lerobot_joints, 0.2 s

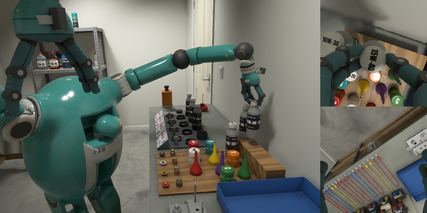R joints -13 147 44 71 -40 109 110, 388 -326 493, 0 0 -100, 0 100 0, 126, tips 0 -75 146, 12 74 147, -12 74 147. L joints 112 67 -95 58 -87 86 -28, 616 450 300, 21 27 -94, 75 -66 -2, 27, tips 0 23 145, 12 -21 146, -12 -22 147. Torso joints 477. Base. Camera 724 -546 572, -49 82 -29, 86 50 -4
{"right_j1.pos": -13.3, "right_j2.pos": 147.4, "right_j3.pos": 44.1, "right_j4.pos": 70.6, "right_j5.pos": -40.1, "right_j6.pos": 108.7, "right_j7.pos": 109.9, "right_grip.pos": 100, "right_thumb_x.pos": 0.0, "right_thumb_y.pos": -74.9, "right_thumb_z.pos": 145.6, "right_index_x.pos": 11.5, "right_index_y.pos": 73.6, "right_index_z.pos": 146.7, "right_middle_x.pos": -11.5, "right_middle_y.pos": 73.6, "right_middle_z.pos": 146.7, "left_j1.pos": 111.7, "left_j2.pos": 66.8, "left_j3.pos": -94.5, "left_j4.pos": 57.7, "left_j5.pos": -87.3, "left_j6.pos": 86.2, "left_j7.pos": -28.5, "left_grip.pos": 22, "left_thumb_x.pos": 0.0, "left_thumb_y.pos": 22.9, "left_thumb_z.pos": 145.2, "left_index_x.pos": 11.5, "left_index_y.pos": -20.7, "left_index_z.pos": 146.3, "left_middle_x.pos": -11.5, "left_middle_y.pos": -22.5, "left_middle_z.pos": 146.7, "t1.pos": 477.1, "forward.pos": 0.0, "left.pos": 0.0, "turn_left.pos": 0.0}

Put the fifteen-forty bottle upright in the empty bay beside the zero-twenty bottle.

{"right_j1.pos": -13.4, "right_j2.pos": 147.4, "right_j3.pos": 44.0, "right_j4.pos": 70.7, "right_j5.pos": -40.1, "right_j6.pos": 108.6, "right_j7.pos": 109.9, "right_grip.pos": 100, "right_thumb_x.pos": 0.0, "right_thumb_y.pos": -74.9, "right_thumb_z.pos": 145.6, "right_index_x.pos": 11.5, "right_index_y.pos": 73.6, "right_index_z.pos": 146.8, "right_middle_x.pos": -11.5, "right_middle_y.pos": 73.6, "right_middle_z.pos": 146.8, "left_j1.pos": 116.8, "left_j2.pos": 67.7, "left_j3.pos": -93.5, "left_j4.pos": 57.8, "left_j5.pos": -87.3, "left_j6.pos": 92.2, "left_j7.pos": -29.3, "left_grip.pos": 10, "left_thumb_x.pos": 0.0, "left_thumb_y.pos": 7.3, "left_thumb_z.pos": 139.2, "left_index_x.pos": 11.5, "left_index_y.pos": -9.3, "left_index_z.pos": 142.3, "left_middle_x.pos": -11.5, "left_middle_y.pos": -9.5, "left_middle_z.pos": 142.7, "t1.pos": 477.3, "forward.pos": -0.3, "left.pos": 0.0, "turn_left.pos": 0.0}
